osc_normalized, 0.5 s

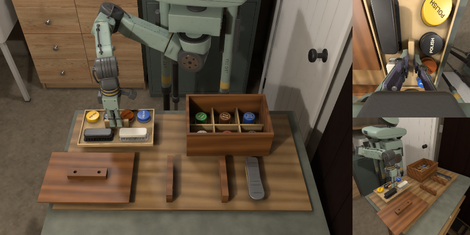R 566 -240 93, 0 0 -100, -99 -16 0, 11. Base. Camera 1466 131 1097, -68 -11 -72, -15 99 -1

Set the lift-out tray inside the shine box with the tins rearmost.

[-0.035, 0.236, 0.412, -0.002, 0.010, 0.478, 1.00, 0.000, 0.000, 0.000]
